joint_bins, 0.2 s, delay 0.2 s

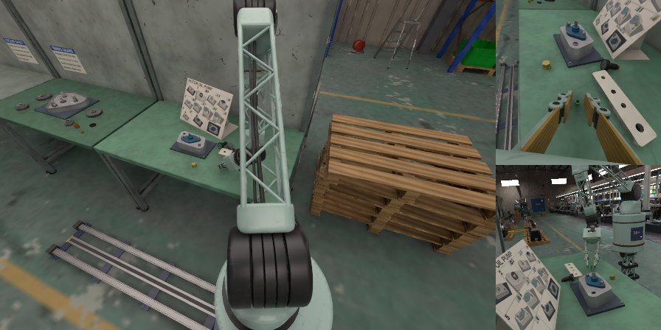R joints 66 59 137 149 58 -12, 440 -555 40, 62 -31 -72, -46 -89 0, 32. Torso joints 228. Base. Camera 11 135 859, 27 -64 -72, -92 -38 0

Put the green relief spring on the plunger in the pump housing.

128 128 128 128 128 128 0 128 128 128 128
